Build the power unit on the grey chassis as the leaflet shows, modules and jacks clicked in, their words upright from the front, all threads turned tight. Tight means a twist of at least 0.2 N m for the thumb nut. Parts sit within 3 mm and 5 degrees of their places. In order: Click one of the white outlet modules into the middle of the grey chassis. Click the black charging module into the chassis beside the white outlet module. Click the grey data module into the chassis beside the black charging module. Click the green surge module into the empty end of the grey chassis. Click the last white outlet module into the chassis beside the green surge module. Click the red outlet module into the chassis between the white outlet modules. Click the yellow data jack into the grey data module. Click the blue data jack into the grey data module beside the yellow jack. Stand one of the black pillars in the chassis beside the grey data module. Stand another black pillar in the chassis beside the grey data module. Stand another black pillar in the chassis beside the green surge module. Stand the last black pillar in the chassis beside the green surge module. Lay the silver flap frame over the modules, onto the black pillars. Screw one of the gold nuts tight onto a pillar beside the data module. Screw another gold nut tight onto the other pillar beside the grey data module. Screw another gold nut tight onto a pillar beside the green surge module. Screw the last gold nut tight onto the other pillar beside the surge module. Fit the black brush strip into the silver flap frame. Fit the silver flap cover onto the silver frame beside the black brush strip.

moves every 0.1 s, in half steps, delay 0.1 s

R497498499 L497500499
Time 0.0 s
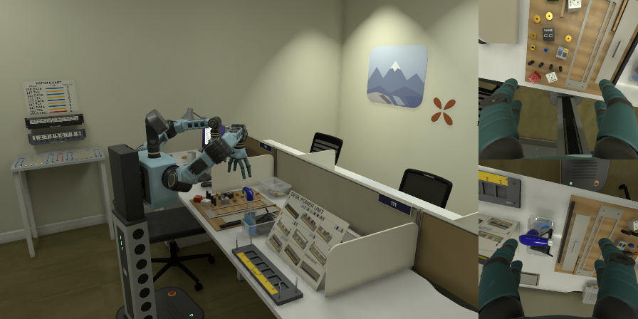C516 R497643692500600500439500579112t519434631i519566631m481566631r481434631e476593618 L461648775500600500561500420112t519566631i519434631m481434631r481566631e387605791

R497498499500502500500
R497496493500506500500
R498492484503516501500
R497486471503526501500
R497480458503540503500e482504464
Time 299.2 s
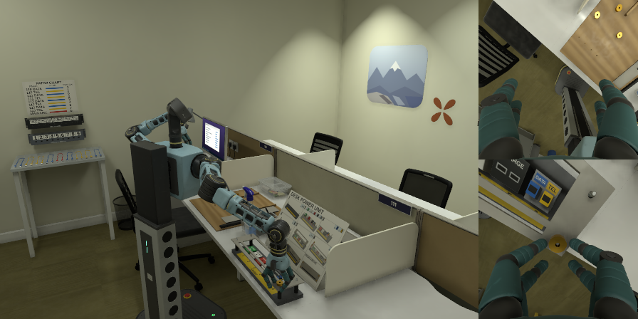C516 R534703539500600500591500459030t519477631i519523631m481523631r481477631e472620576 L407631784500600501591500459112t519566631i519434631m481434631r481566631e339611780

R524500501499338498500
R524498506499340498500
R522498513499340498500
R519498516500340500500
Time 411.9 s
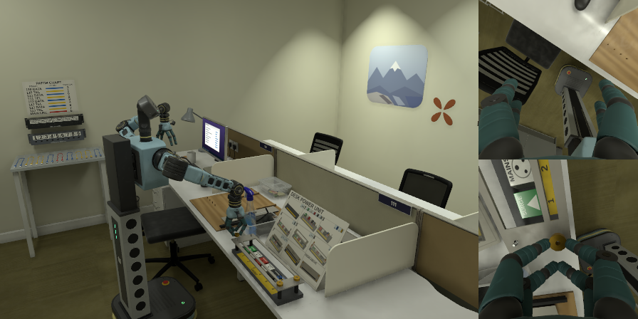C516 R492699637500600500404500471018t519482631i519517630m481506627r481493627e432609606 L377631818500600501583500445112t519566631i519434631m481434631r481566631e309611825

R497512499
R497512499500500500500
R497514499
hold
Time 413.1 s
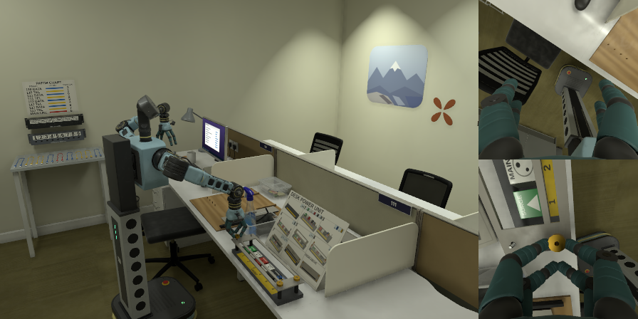C516 R492701637500600500405500468018t519481631i519516629m481506627r481493627e432609606 L377631818500600501583500445112t519566631i519434631m481434631r481566631e309611825

hold
hold
hold
hold
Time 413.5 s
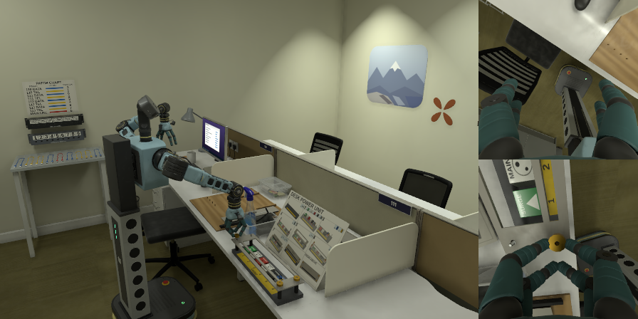C516 R491700637500600500405500469018t519481631i519516630m481506627r481493627e432608606 L377631818500600501583500445112t519566631i519434631m481434631r481566631e309611825

hold
hold
R498498501t500513495i500484494
R497498503
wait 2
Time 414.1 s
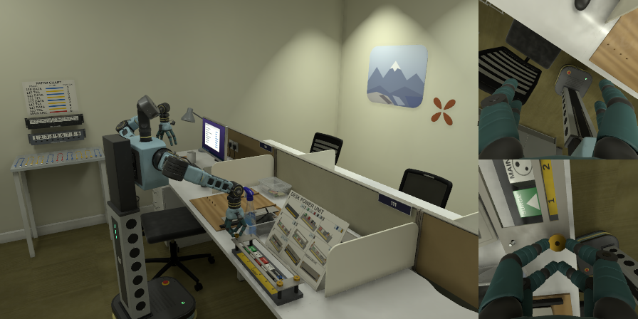C516 R491700637500600500405500469018t519482631i519517630m481506627r481493627e432608606 L377631818500600501583500445112t519566631i519434631m481434631r481566631e309611825

Rt500512496i500482493
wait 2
R499500498497500499500
R499502498497500497500
R499502498496500495500
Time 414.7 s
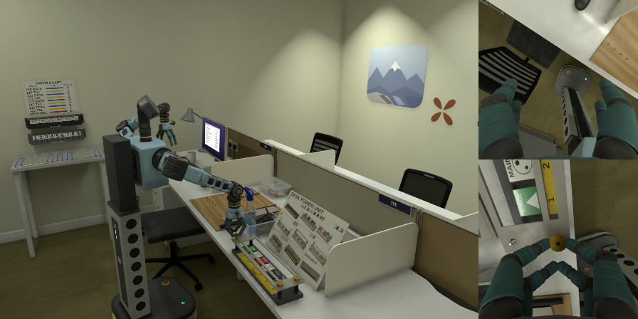C516 R491700637500600500405500469018t519483631i519517630m481506627r481493627e432608606 L377631818500600501583500445112t519566631i519434631m481434631r481566631e309611825

R499502498495500493500
hold
hold
hold
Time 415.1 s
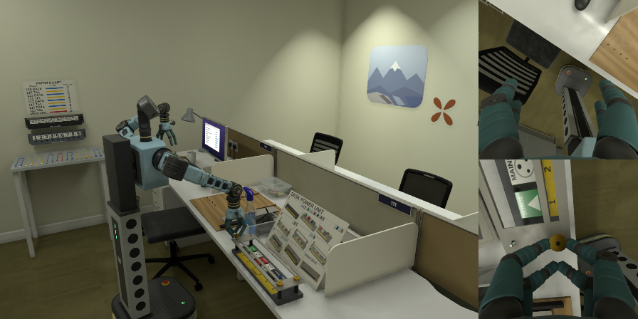C516 R491701637503600497405502469018t519483631i519517630m481506627r481493627e432608606 L377631818500600501583501445112t519566631i519434631m481434631r481566631e309611825

hold
R498502501
R498504501
R498508501
R498510501
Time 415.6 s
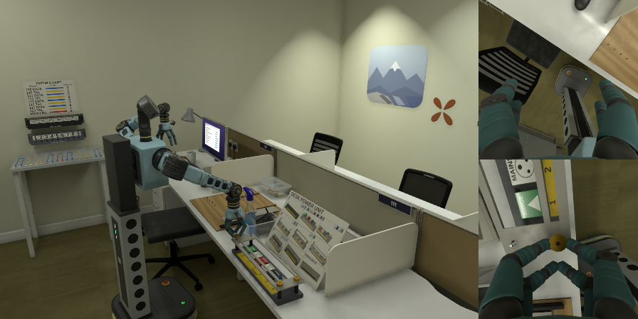C516 R491701637503600497405502468018t519483631i519517630m481506627r481493627e432608606 L377631818500600501583500445112t519566631i519434631m481434631r481566631e309611825

R498512501
R497512499
R497510499
hold
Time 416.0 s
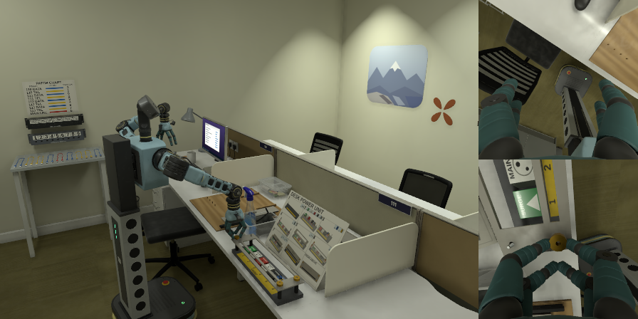C516 R491703637503600497405502468018t519483631i519517630m481506627r481493627e433608606 L377631818500600501583500445112t519566631i519434631m481434631r481566631e309611825

hold
hold
hold
R503502501500516500500
R505502502500536500500e506512500
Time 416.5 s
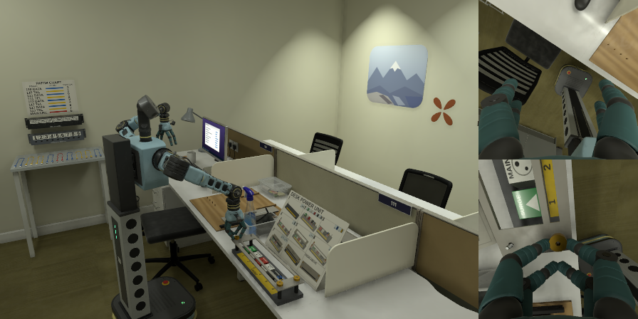C516 R491703637503600497405502468018t519483631i519517630m481506627r481493627e433609606 L377631818500600501583500445112t519566631i519434631m481434631r481566631e309611825

R511502502500564500500
R515502501500590500500
R521502498500616500500
R523502493500636500500
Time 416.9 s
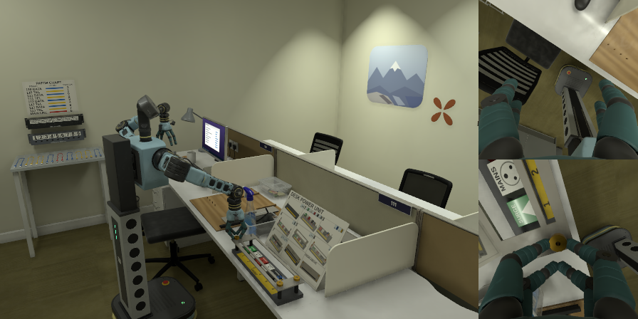C516 R493703637502600496400502494018t519483631i519517630m481506627r481493627e434610607 L377631818500600501583500445112t519566631i519434631m481434631r481566631e309611825

R524502489500648500500
R521502483502654499500t500511497i500481492e517516504
R520502479502658499500
R516502475502658499500
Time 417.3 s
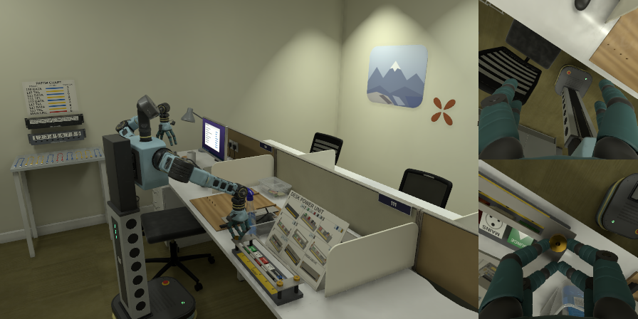C516 R496703636499600495422502563018t518483631i519517630m481506627r481493627e438612608 L377631818500600501583500445112t519566631i519434631m481434631r481566631e309611825

R511502472500658500500
R504502471500658500500
R497502471500658500500
R493502471500658500500e485494495
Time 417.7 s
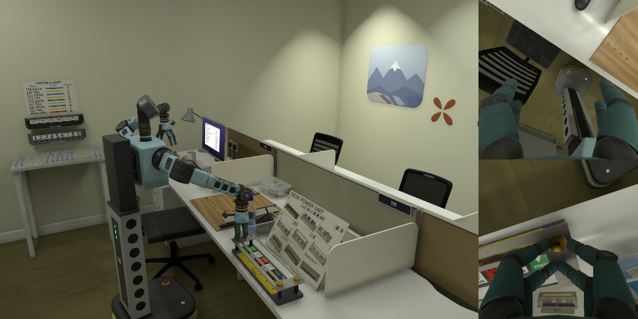C516 R498703632496600498495502600018t518483631i519517630m481506627r481493627e438612608 L377631818500600501583500445112t519566631i519434631m481434631r481566631e309611825

R485502473500658500500e478492493
R482502475500660500500e476492492
R478502481500660500500
R473502485500658500500
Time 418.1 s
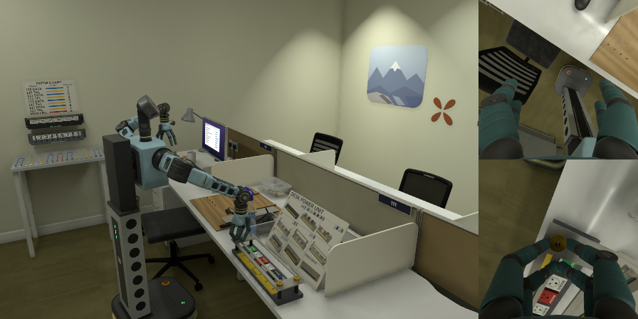C516 R497703628496600502571502570018t518483631i519517630m481506627r481493627e436611607 L377631818500600501583500445112t519566631i519434631m481434631r481566631e309611825

R471504492500658500500
R471504496500658500500
R471502503500658500500e475480497
R471502509500658500500
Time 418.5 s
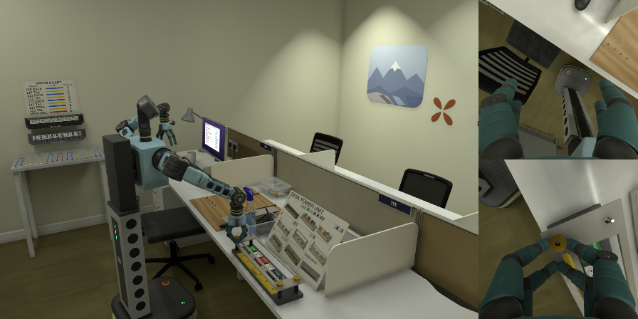C516 R493703627498600504600502494018t518483631i519517630m481506627r481493627e432608606 L377631818500600501583500445112t519566631i519434631m481434631r481566631e309611825

R475502514500658500500
R478504519500658500500
R483504522500658500500
R489504526500658500500e503492503
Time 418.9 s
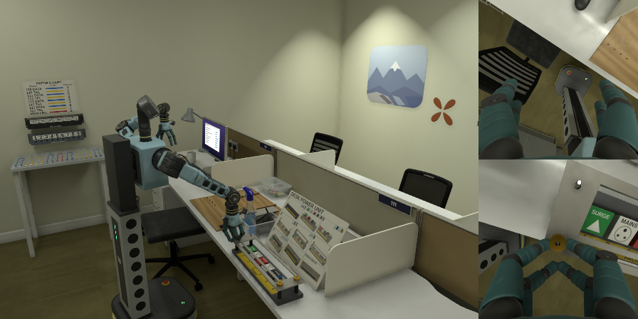C516 R489703629502600504562502422018t518483631i519517630m481506627r481493627e429605606 L377631818500600501583500445112t519566631i519434631m481434631r481566631e309611825

R496502527501658502500
R500502528501654502500
R502504523500634500500
R505504518500606500500
